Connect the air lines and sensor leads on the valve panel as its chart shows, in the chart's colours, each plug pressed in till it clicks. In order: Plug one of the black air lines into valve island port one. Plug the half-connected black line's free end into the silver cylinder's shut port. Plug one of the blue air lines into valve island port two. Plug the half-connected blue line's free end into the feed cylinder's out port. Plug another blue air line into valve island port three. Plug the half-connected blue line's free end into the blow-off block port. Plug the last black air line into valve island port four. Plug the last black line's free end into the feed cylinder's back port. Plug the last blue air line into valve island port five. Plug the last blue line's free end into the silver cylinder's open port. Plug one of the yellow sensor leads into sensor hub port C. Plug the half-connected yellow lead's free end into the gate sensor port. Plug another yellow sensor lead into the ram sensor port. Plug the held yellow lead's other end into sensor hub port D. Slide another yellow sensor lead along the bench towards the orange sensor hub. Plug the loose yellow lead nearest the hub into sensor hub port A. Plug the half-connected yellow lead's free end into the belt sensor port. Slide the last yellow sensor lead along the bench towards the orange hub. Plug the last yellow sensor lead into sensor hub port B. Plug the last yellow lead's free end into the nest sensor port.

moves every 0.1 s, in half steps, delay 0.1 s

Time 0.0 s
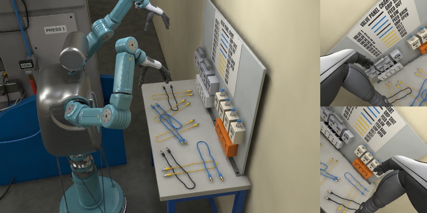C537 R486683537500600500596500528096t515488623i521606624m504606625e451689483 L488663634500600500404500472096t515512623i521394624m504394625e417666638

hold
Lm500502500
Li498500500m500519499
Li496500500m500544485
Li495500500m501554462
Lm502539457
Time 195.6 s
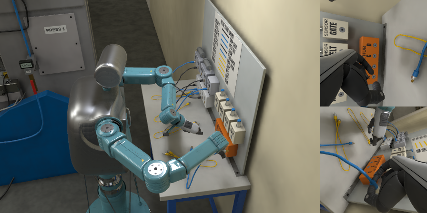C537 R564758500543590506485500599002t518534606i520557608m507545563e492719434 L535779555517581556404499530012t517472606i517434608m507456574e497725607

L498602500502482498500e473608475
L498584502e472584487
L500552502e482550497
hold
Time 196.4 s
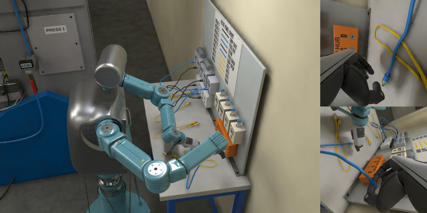C537 R564758500543590506485500599003t519534607i520557608m507545563e492719434 L535802555510580560401500516012t517472606i517434608m507456574e491750601

L496538500502500500500e482538495
L496544500e478544493
L498536500e480538495
L498522500e486524497
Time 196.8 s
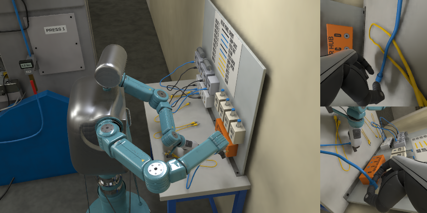C537 R564758500543590506485500599003t519534607i520557608m507545563e492719434 L534808556509579560401500516012t517472606i517434608m507456574e489755600

hold
L500502500
Lt500497500i500503500
Lt501495500i501505500
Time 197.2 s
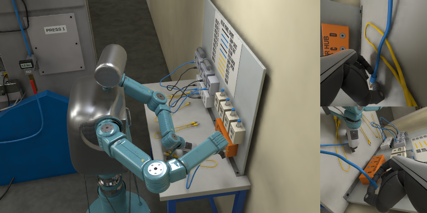C537 R564758500543590506485500599003t519534607i520557608m507545563e492719434 L534811556510579560401500516012t517472606i517434608m507456574e487758600

hold
Li500505500
Li500505500
Lt500498500i501505500
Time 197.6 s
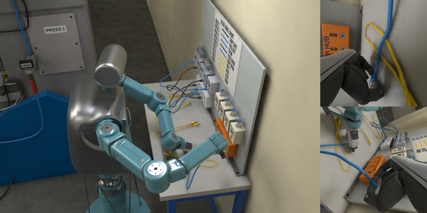C537 R564758500543590506485500599003t519534607i520557608m507545563e492719434 L534810555510579560401500516005t518468606i518439608m507456574e487758600

Lt500499500i500500501
Lt500496497i501505497m500500499
Lt501489494i502511493m500500497
Lt502484491i503516490
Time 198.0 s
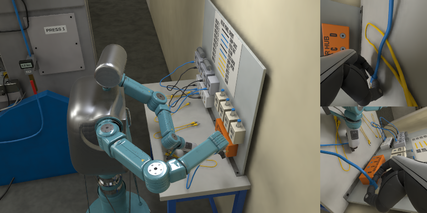C537 R564758500543590506485500599003t519534607i520557608m507545563e492719434 L534810555510579560401500516003t518467606i518441608m507456574e487758600

L500498500t502486493i503514492m500500497
L498478496t502485492i503515491m500500497
L498454494t502486492i503514491m500500497
L498442490t501490495i502510494m500500497
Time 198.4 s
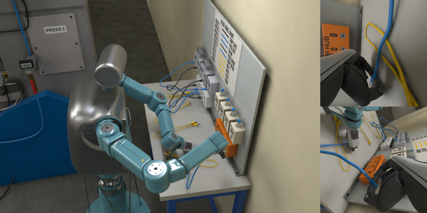C537 R564758500543590506485500599003t519534607i520557608m507545563e492719434 L534809555510579560401500516002t518466606i518442608m507456570e487758600

L498444492t500495497i501506496m500500497
L498464494m500500497
Lm500500497
Lm500500497
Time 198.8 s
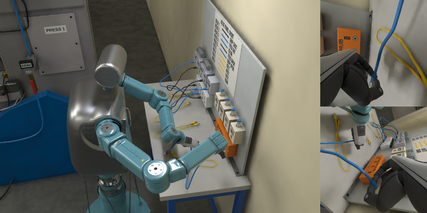C537 R564758500543590506485500599003t519534607i520557608m507545563e492719434 L534799554510579560401500516002t519466606i518442607m507456566e489754600

hold
Lm500499498
hold
L502484500
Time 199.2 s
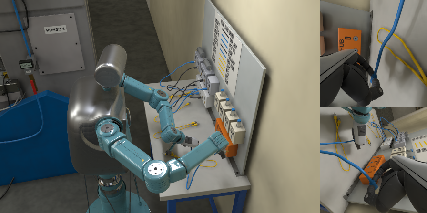C537 R564758500543590506485500599003t519534607i520557608m507545563e492719434 L534798554510579560401500516002t519466606i518442607m507456563e489754600

L502452500
L500418500e522450505
L500398500e532418505
L500388500500502500500t500494497i502508496e532396507
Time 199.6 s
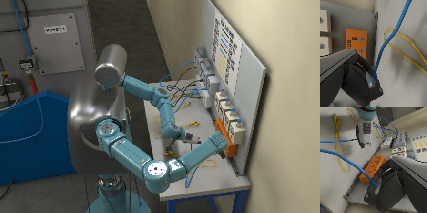C537 R564758500543590506485500599003t519534607i520557608m507545563e492719434 L534790554510579560401500516003t519466606i518442607m507455562e491749600

L500384500500508502500t500492496i502509495e526384511
Rt502509495i500493496 L500386500498520502500t500490495i502511494e517380529
L500396500496540502500t500488494i502512493e508382550
R496486502 L498412502494554504500t501487492i503514491e499402572
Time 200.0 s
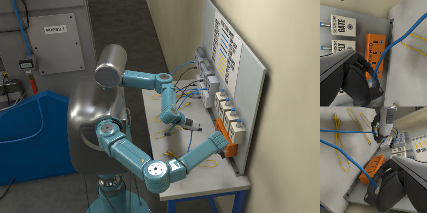C537 R564758500543590506485500599003t519534607i519557608m507545563e492719434 L534766553514580559403500523003t518466606i519442607m507455562e497726604

R490456506 L496434508492562506500t502485491i503515490e491436590
R475442523500500498500 L495452516492564506500
R456456556 L491466526492564508500t502483491i504517490e480506607
R439478582 L489478536494564508500t501484492e474526609
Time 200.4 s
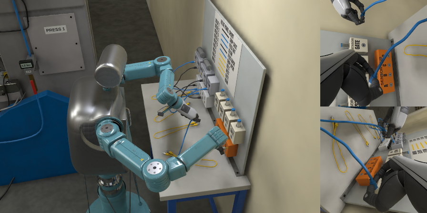C537 R562751502544590507485500599002t520534606i518557608m507545563e491717434 L534751554534583545421499561002t519465605i518442607m507455562e496711621

R435488592502500498500 L488488546494566508500e462530617
R435492592t500510495i502491495 L484494557496566508500
R433494592 L479496569496564508500
R432492594500498500500e527478531 L475494583496554508500
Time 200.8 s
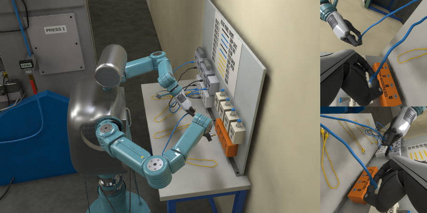C537 R549747520545589507485500599002t520534606i519557607m507545563e493714436 L532748562545586523457499590001t518465606i518443608m507455562e488716644

R435492592t500512494i502489494e531472539 L472492601496536506500
R437492588500500498500t501514493i502488493e530470543 L470492605498518504500
R443494578t500510495i501491495m500500499 L470494597
R458494556t500508496 L477496571
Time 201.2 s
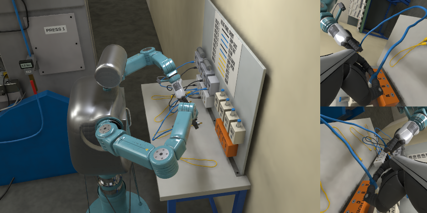C537 R535746539546589507485501599002t519534606i520557608m507545563e499708444 L526746581547588508484500599001t518465606i518443608m507455562e473720664

R479498527i500492496 L489500536
L500500510
R500500498502498500500i501493496 Lt501489494i503512492
R500500500m500500501 L500500500500500500500t500493497i502509495m500499499
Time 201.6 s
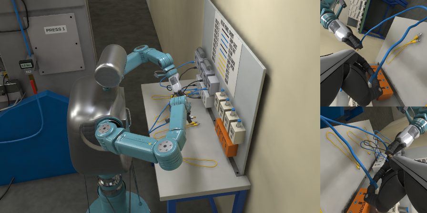C537 R530745546546588507485501599002t519534606i518557608m507545562e502706449 L523745590546588508484500599001t518465606i518443608m507455562e465720670

Li502508495
hold
Lm500500501
B500501500
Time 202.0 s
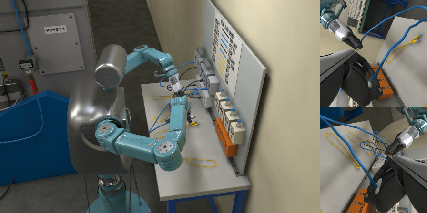C537 R530745546546588508484500599002t519534606i518557608m507545563e502706449 L523745590547588507484500599002t518466606i519443608m507454562e465720671

B501507500
B503518500
B505529500
L502502508 B506539500
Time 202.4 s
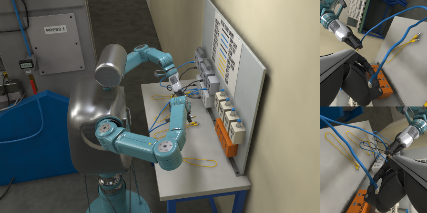C537 R530745549546588508484500599002t519534606i518557608m507545563e502707452 L523745593546588508484500599002t518466606i519443608m507454563e465720674

B507547500
B508554500
B509560500
B510563500
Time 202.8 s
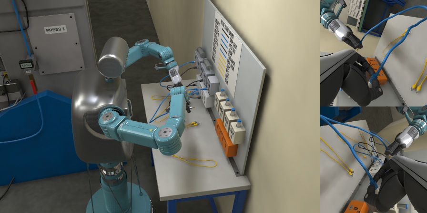C537 R530745569546588508484500599002t519534606i518557608m507545563e502707472 L523745613546588508484500599002t518466606i519443608m507454563e465720694

B511565500
B511565500
B510563500
B509559500
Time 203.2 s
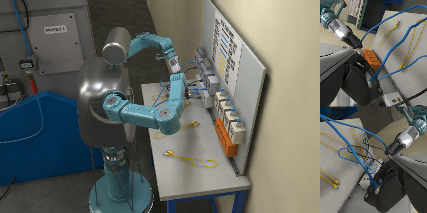C537 R530745598546588508484500599002t519534606i518557608m507545563e502706501 L523745642546588508484500599002t518466606i519443608m507454563e465720723

B508553500
B507546500
B506538500
B504528500
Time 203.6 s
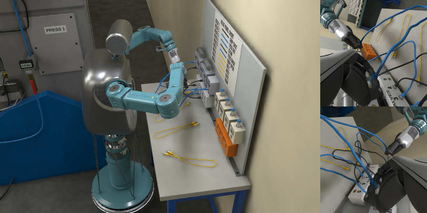C537 R530745623546588507484500599002t519534606i518557608m507545563e502706525 L523745667546588507484500599002t518466606i519443608m507454563e465720747

B503517500
B501507500
Rt500508497i502492496
hold
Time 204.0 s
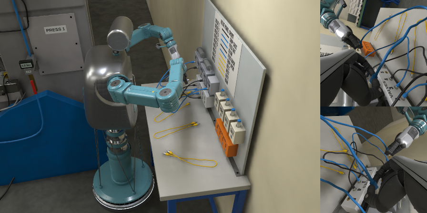C537 R530745632546588507484500599002t519534606i518557608m507545563e502706534 L523745676546588507484500599002t518466606i519443608m507454563e465720756

hold
hold
R504500496 L502502502
R521506477500498496500 L510506510500500504500
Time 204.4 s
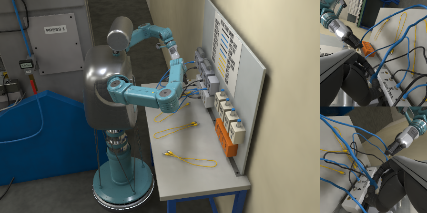C537 R530745631546588508484500599002t519534606i520557608m507545563e502706533 L523745675546588508484500599002t518466606i519443608m507454563e465720755

R540512455502496492500 L519514521498500508500
R556522438502496488500 L527518525498502510500
R563534432502496488500 L525518523500502510500
R552558444500496490500 L515510515500500506500
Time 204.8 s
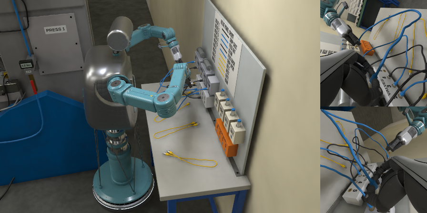C537 R537748623551586510482500598002t519534606i520557608m507545563e499711527 L526748678543590506484500599002t518466606i519443608m507454563e465722756

R535582461500498494500e483536475
R517598485500500496500e496536494
R504602506t500509496i500491495e506538504
R497594538e527538531
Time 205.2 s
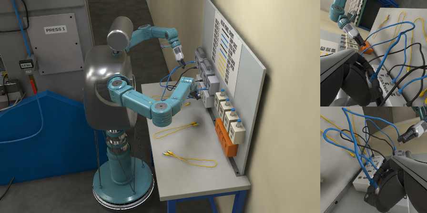C537 R546763615555583511480500598002t519534606i520557608m507545563e495719522 L528749680540591506484500599002t518466606i519443608m507454563e465722755

R494582562t501511495i502490494
R493570578t501513493i503487493
R495564584t501515492i503486492
R501558580t501517491i503484491 L500500500
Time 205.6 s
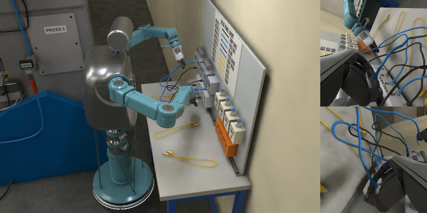C537 R545781626555583511480500598002t519534606i518557608m507545563e502727531 L528749680540591506484500599002t518466606i519443608m507454563e465723755

R509554570t501518489i504483489
R526542547
R541530526
R532514509
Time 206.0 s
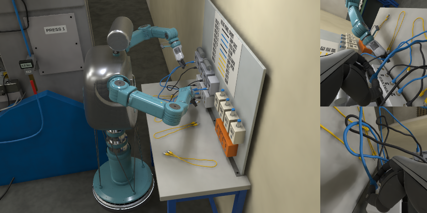C537 R547792640554583511480500598001t518535606i518557608m507545563e508735544 L528749680540591506484500599002t518466606i519443608m507454563e465723755

R514506503 Lt501493498i501509495
hold
hold
hold
